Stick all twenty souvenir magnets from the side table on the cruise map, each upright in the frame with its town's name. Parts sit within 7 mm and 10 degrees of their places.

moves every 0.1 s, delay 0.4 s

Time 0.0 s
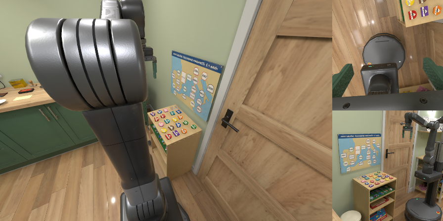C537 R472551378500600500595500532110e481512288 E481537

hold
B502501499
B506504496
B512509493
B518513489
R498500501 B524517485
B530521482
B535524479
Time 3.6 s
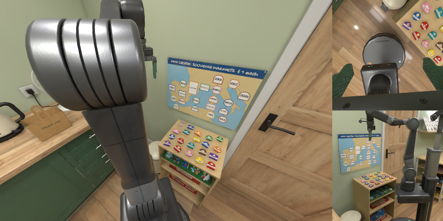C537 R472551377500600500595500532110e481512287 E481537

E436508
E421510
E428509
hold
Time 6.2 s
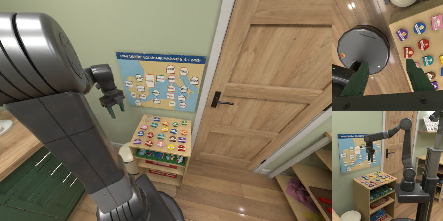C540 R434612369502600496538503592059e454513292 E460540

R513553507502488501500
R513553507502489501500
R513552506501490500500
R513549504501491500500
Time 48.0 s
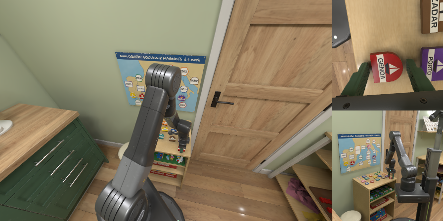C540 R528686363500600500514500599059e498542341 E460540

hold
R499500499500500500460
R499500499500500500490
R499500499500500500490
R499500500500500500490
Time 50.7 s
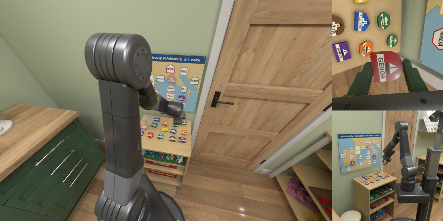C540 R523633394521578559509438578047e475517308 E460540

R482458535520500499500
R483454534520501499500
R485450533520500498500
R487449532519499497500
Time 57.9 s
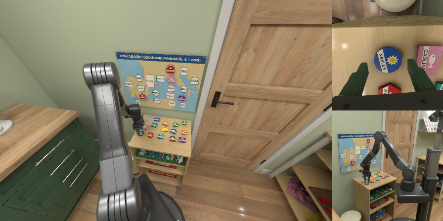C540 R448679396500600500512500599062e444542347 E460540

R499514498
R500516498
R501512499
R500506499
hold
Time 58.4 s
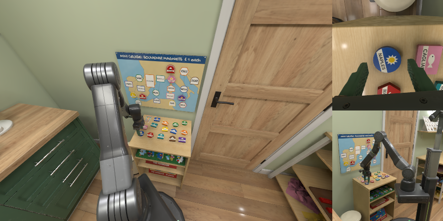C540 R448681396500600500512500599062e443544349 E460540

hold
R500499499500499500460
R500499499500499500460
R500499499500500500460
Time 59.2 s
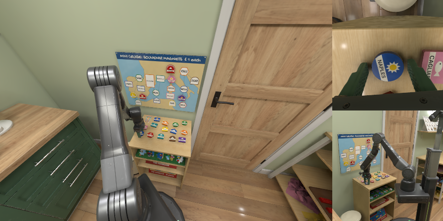C540 R448686396500600500512500599062e443547351 E460540

R500499499500500500490
R500499499500500500490
hold
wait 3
R500491499505500500500
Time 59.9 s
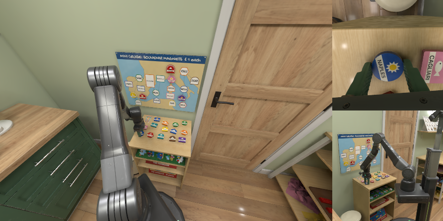C540 R448686396500600500512500599049e443547351 E460540

R502481500511500500500
R515475506515501501500
R529473514518501501500
R540473520520501500500
R545473522520500500500
R547473521520501501500
R548472521520501500500
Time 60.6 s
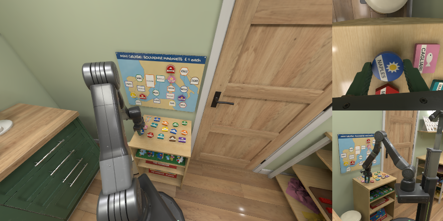C540 R452678398500599516513484598049e448538343 E460540

R545471519519502499500
R543470519519502498500
R541466519519503496500
R539461520519504495500
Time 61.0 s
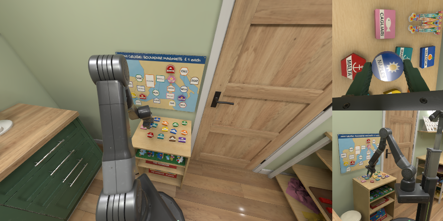C540 R473665409499588547514453587049e460533339 E460540

R538458520519504495500
R538456520519504495500
R538456519519503495500
R539457517520502496500
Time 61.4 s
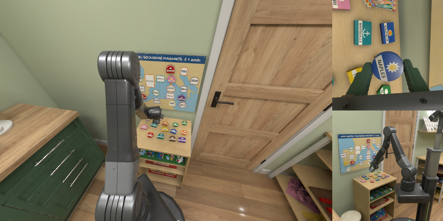C540 R488653417504574567514433573049e468530334 E460540

R541458514520502496500
R541458513520502496500
R540457513520501496500
R539458513520501496500
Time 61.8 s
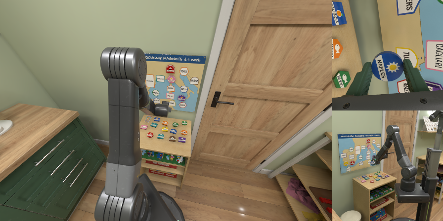C540 R507633426512549586512413548049e475528330 E460540

R536463513519502496500
R530469513519502496500
R519480514517502497500
R508493515513501498510
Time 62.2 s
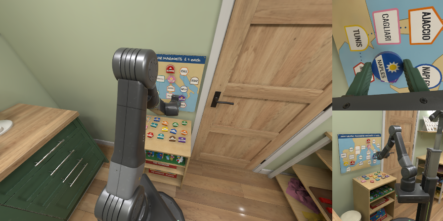C540 R523617432516525596508403524049e483529330 E460540

R501499510507500498507
R499499503503500499500
hold
hold
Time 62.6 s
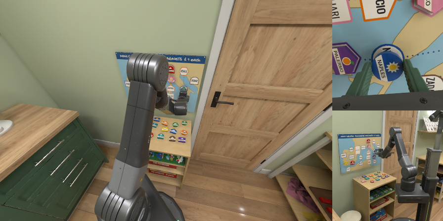C540 R534606439519498598503400497049e488535336 E460540

hold
hold
hold
R500500501497500501500
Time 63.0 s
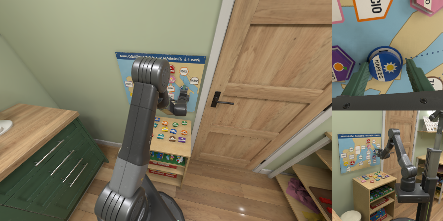C540 R534606440519495598502400494056e488536338 E460540

R500499503494500501500
R500498502495500501500
R500500501
R500502502
R500502502500500500508
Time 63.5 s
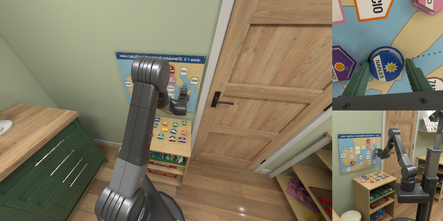C540 R534606440519499598503400499056e488535336 E460540

hold
hold
hold
hold
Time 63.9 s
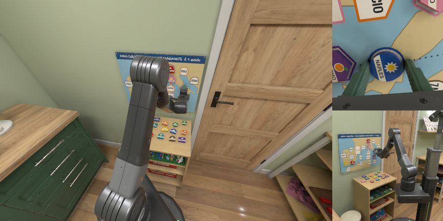C540 R534607442519501598504400501056e488535337 E460540

hold
hold
hold
hold
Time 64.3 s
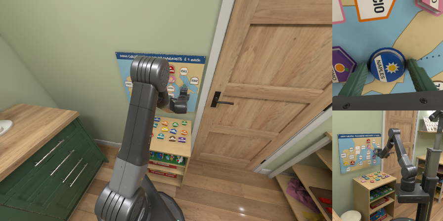C540 R534607442519501598504400501064e488535337 E460540

hold
hold
R499499499
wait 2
R498499490497502503500
R495501482493504506500
R489508479489505508500
R485518482486506510494
R480527485485505510500
R475532486484504511500
R471536487484503511500
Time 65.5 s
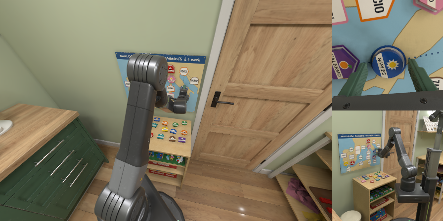C540 R533608437522509597510401507064e484531332 E460540

R468538487483501510500
R467540487483499510500
R467540487483498510500
R467539487482497508500
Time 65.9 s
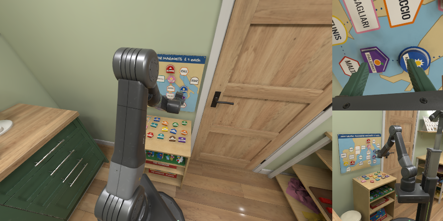C540 R524620431525534591526407528058e478527329 E460540

R467536487482495506500
R467533487482494506500
R468532485481495505500
R467531483481495503500
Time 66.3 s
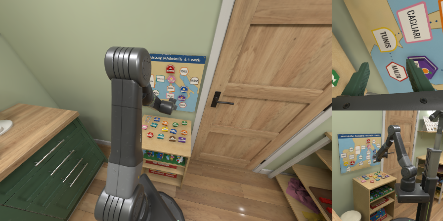C540 R508640425516561577538424552058e474528331 E460540

R467530479481495501500
R466530476481496501500
R466531474481497501500
R468529471481497501500
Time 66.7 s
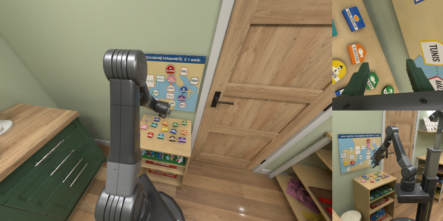C540 R496652420507579561539442571058e469531335 E460540

R469528469481497501500
R471525469481496501500
R474523470481496501500
R479517473483497501500
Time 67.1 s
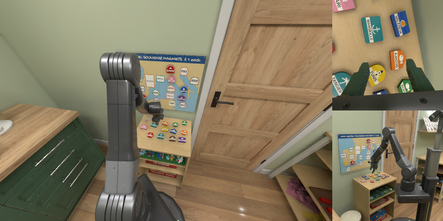C540 R482666409503593537535465587058e463534340 E460540

R484513478486498501500
R491507487492499501500
R497502495
hold
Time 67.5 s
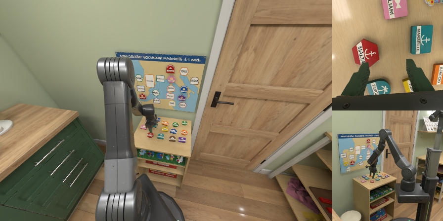C540 R471677397501600510530490595058e457539346 E460540

hold
hold
R500507499
R500514499
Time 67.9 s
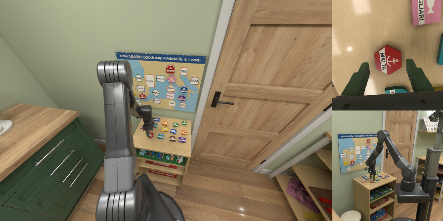C540 R467679392500600500529500596058e456541347 E460540

R500516499
R500512499
hold
hold
R500499499
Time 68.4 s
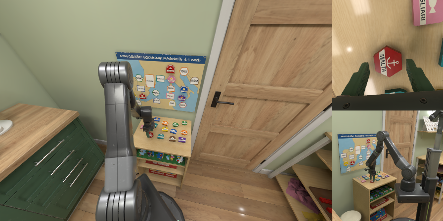C540 R468684392500600500529500596058e455544350 E460540

R500500499500500500460
R500500499500500500460
R500499499500500500460
hold
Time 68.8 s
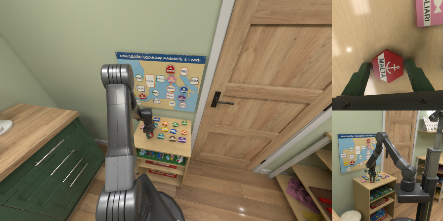C540 R468686392500600500529500596058e455545351 E460540

R499499499500500500460
R499499499500500500490
R500499499500500500490
R500499499500500500490
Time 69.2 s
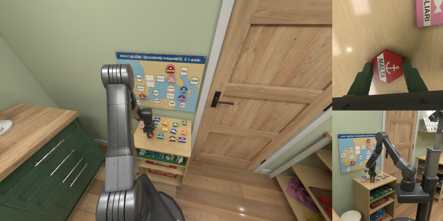C540 R468686392500600500529500596046e455545351 E460540

hold
R500499498
hold
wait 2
R500490499505499499500
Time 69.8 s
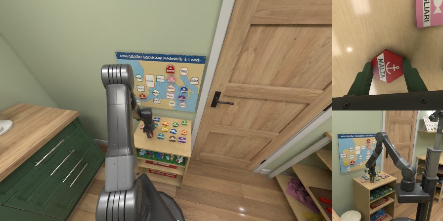C540 R467686393500600499529501596046e455545351 E460540

R502481501511499499500
R511476507515499499500
R523476514518499499500
R533476520519498498500
R538475523520499498500
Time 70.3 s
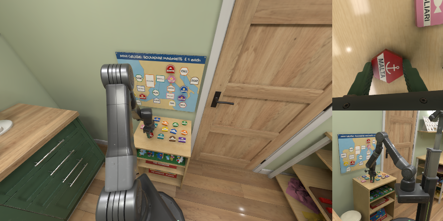C540 R468683392501600504528496596046e455541347 E460540

R539476524520499498500
R538477524520499497500
R534479526520500496500
R530480526519501495500
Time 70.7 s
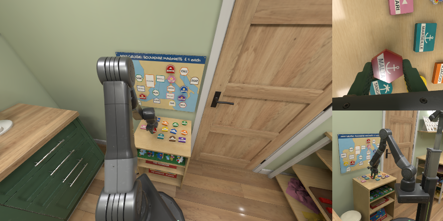C540 R478673400502595530526471592046e463535341 E460540

R527481525519502494500
R525481524519502492500
R524483523518502492500
R526483522518501493500
